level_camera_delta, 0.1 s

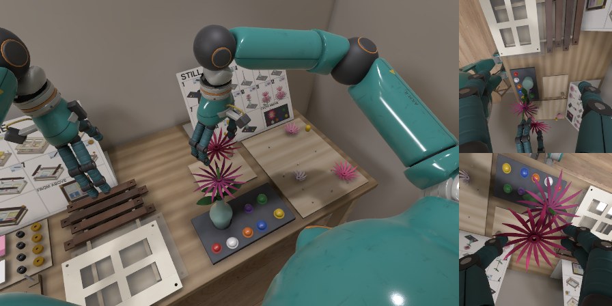R -32 455 429, -2 100 -1, -64 -2 -77, 81, tips 0 -51 146, 12 48 147, -12 47 147. L -266 406 345, 18 98 5, -32 1 95, 126, tips 0 75 145, 12 -74 147, -12 -74 147. Base. Camera 750, -1 75 66, 100 1 0

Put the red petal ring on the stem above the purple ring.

R495502497500500501497t500501500i500497500m500499500 L500500500500500500500 B500500500
